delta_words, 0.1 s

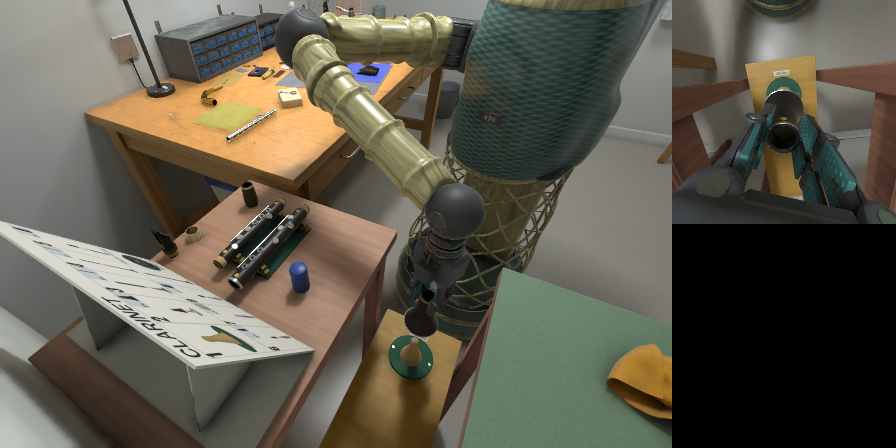R 171 561 365, 0 100 0, 61 0 -80, 32. Base. Camera 1369, -2 69 72, 100 4 0

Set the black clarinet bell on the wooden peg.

R right 1 down 46 ccw 3 close 9 B500500500
